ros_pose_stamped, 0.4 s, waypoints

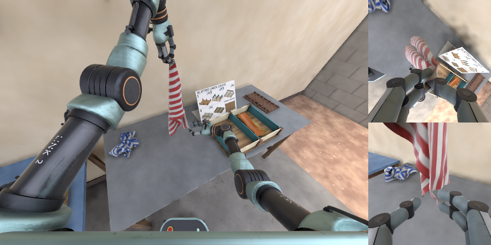R 663 -49 204, 42 83 -37, 89 -45 0, 27, tips 0 -22 145, 12 21 147, -12 22 147. L 694 60 634, 22 -14 -96, 84 -48 26, 0, tips 0 3 144, 12 -3 147, -12 3 145. Base. Head 0 48. Camera 132 0 852, 67 0 -74, 0 -100 0
right_pose: {position: {x: 0.6626, y: -0.0487, z: 0.2038}, orientation: {x: -0.705, y: -0.435, z: -0.477, w: 0.294}}
right_gripper: {position: 0.0267}
right_thumb: {thumb_x: 0.0000, thumb_y: -0.0223, thumb_z: 0.1454}
right_index: {index_x: 0.0115, index_y: 0.0212, index_z: 0.1471}
right_middle: {middle_x: -0.0115, middle_y: 0.0217, middle_z: 0.1470}
left_pose: {position: {x: 0.6938, y: 0.0599, z: 0.6340}, orientation: {x: 0.858, y: 0.495, z: 0.061, w: 0.119}}
left_gripper: {position: 0.0000}
left_thumb: {thumb_x: 0.0000, thumb_y: 0.0030, thumb_z: 0.1439}
left_index: {index_x: 0.0115, index_y: -0.0028, index_z: 0.1466}
left_middle: {middle_x: -0.0115, middle_y: 0.0029, middle_z: 0.1452}
base: {forward: 0.0000, left: 0.0000, turn_left: 0.000}
head: {pan: -0.001, tilt: 0.838}

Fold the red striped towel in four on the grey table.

right_pose: {position: {x: 0.6772, y: -0.0213, z: 0.1914}, orientation: {x: -0.710, y: -0.436, z: -0.472, w: 0.288}}
right_thumb: {thumb_x: 0.0000, thumb_y: -0.0222, thumb_z: 0.1460}
right_index: {index_x: 0.0115, index_y: 0.0209, index_z: 0.1470}
right_middle: {middle_x: -0.0115, middle_y: 0.0221, middle_z: 0.1464}
left_pose: {position: {x: 0.6939, y: 0.0597, z: 0.6342}, orientation: {x: 0.858, y: 0.497, z: 0.062, w: 0.119}}
left_thumb: {thumb_x: 0.0000, thumb_y: -0.0227, thumb_z: 0.1266}
left_index: {index_x: 0.0115, index_y: 0.0212, index_z: 0.1327}
left_middle: {middle_x: -0.0115, middle_y: 0.0210, middle_z: 0.1329}
base: {forward: 0.0000, left: 0.0001, turn_left: 0.000}
